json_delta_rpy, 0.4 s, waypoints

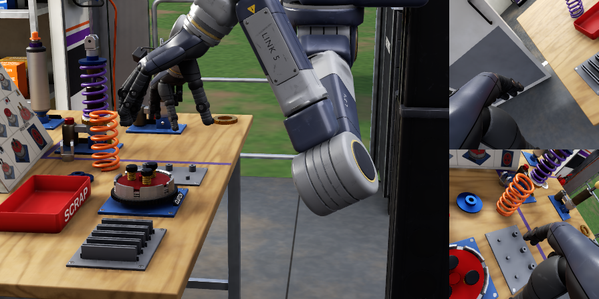R 441 -180 178, 0 -1 -100, 59 -81 1, 96, tips 15 -12 123, 24 105 124, 6 106 125, -10 40 66, -21 39 60. L 305 369 328, 0 0 -100, -100 0 0, 96, tips 15 12 123, 21 -106 124, 4 -106 125, -13 -107 122, -28 -104 102. Base. Camera 61 1433 603, 14 -95 -29, -99 -15 -1

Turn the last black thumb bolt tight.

{"right": {"position": {"x": -9.1, "y": -16.7, "z": 24.8}, "rotation": {"roll": -0.2, "pitch": 0.0, "yaw": 10.5}, "thumb": {"thumb_x": 0.2, "thumb_y": 0.3, "thumb_z": 0.5}, "index": {"index_x": 0.3, "index_y": 0.9, "index_z": -0.8}, "middle": {"middle_x": -0.1, "middle_y": 0.2, "middle_z": 0.0}, "ring": {"ring_x": 0.0, "ring_y": 0.0, "ring_z": -0.1}, "little": {"little_x": 0.4, "little_y": 0.1, "little_z": 0.2}}, "left": {"position": {"x": -0.1, "y": 0.1, "z": 0.1}, "rotation": {"roll": 0.1, "pitch": -0.1, "yaw": 0.0}}, "base": {"forward": -0.1, "left": 0.0, "turn_left": 0.0}}
